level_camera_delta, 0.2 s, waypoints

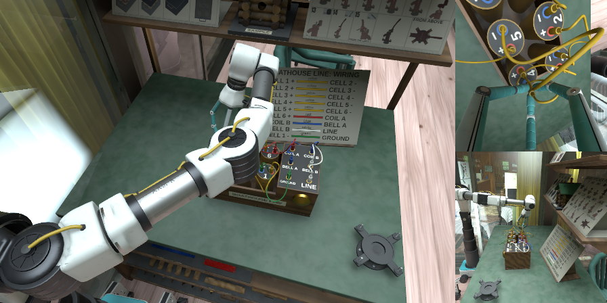R -49 795 696, -27 95 -17, -86 -32 -39, 8, tips 0 -10 198, 9 4 199, -10 5 199. Base. Camera 992, -3 78 62, 100 3 0

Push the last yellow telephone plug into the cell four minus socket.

R500506500500500500492t500504499i492496497m507496497 B500500500
